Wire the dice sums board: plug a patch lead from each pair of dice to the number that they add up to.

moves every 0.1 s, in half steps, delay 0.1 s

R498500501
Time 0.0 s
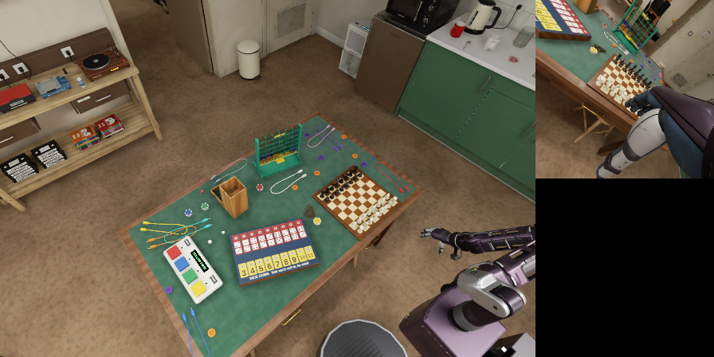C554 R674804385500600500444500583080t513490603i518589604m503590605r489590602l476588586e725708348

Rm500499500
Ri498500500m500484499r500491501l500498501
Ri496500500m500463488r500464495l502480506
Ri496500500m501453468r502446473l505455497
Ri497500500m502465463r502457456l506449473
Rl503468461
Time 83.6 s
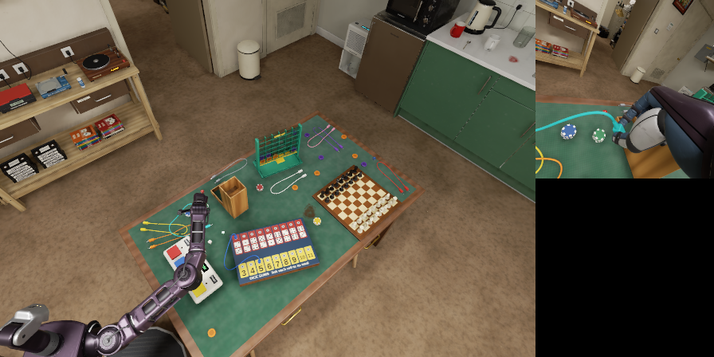C554 R413810435474595516501483599002t512529604i514550605m506538554r492535549l482534544e425780339

R505442486498514540500
R505442486498514540500
R505442486498514540500
R504438484498514540500
R504436482498514538500
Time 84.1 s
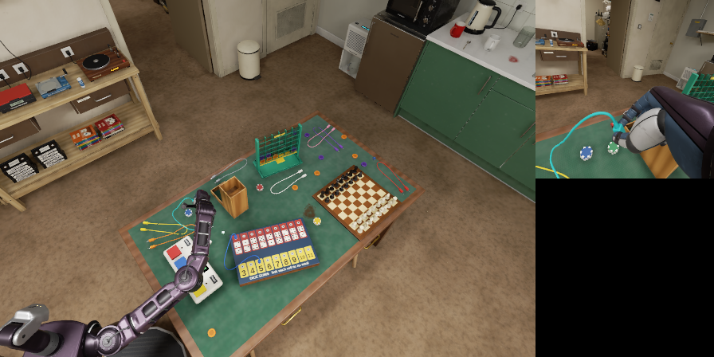C554 R414796432446582520517488598002t512529604i514550605m506538554r492535549l482534544e427778336

R502434483497512534500
R502432483499512533500
R502430483499512533500
R502430483498510530500
R502430485498508523500e497476495
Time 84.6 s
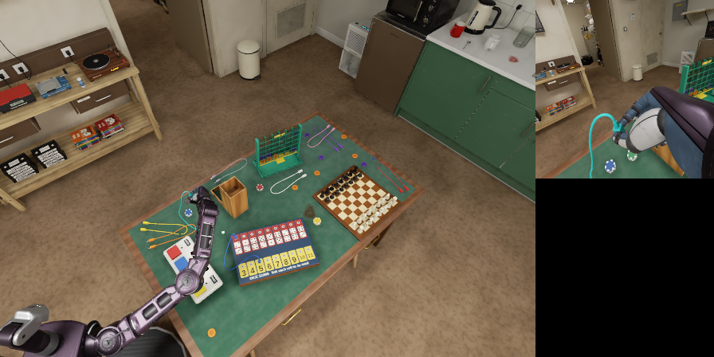C554 R415780429427564525530497595002t512529604i514550605m506538554r492535549l482534544e428776333

R499434490500504515500e490472501
R497442495
R493450496
R490454494
R482460488
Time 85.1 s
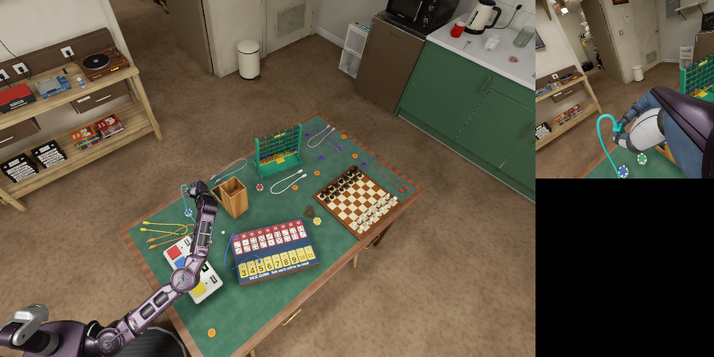C554 R414765427422557526532500595002t512529604i514550605m506538554r492535549l482534544e425769334

R474466482t502506499i500495499
R465472478
R463476477
R460480475
R462480475
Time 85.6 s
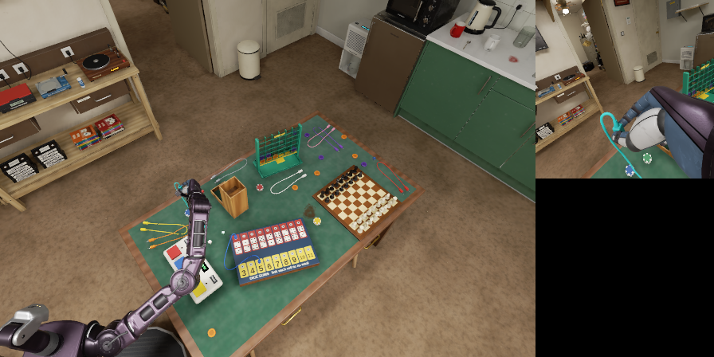C554 R408759423423558527532500595001t513530604i513551606m506538554r492535549l482534544e426767332

R462480475
R463478477
R461476477500500500500e504486482
R463472477
R465464476
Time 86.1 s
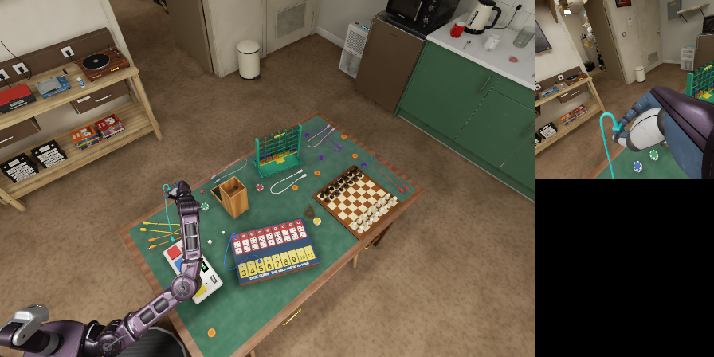C554 R399754418423558527533500595001t513530604i513551606m506538554r492535549l482534544e429766327

R467458478
R468452482
R469452484
R470450481
R472452481
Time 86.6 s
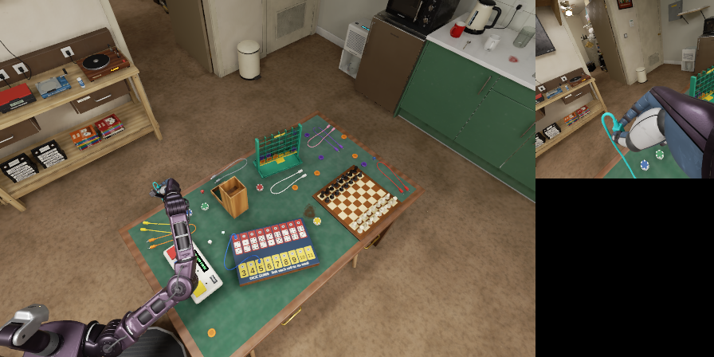C554 R392744414423557527533500595001t513530604i513551606m506538554r492535549l482534544e427761326

R472452481t500505498i501494498
R473456484
R480470489
hold
hold
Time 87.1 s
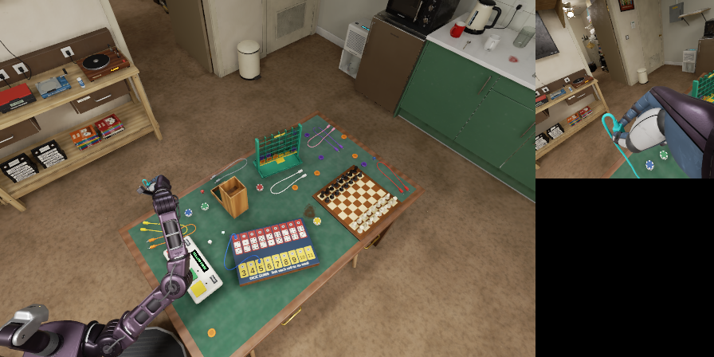C554 R387734410423558527533500595002t513529604i513550605m506538554r492535549l482534544e423755327

hold
hold
hold
R496500499
hold
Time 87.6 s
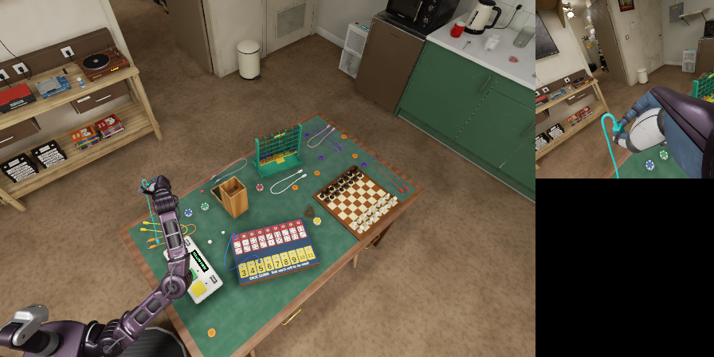C554 R387734410423557527532500595002t513529604i513550605m506538554r492535549l482534544e423755327

hold
hold
R498498499
hold
hold
